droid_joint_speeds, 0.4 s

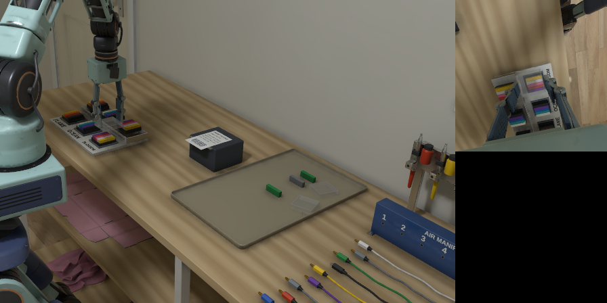R joints -39 43 7 97 -7 41 -45, 403 364 861, 0 0 -100, -100 -9 0, 57. Torso joints 368. Base. Camera -224 -1047 1533, 54 71 -45, 81 -58 6

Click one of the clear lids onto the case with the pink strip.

[-0.12, 0.22, -0.03, -0.14, -0.01, -0.08, 0.12, 0.64, 0.002, 0.000, 0.000, 0.000]
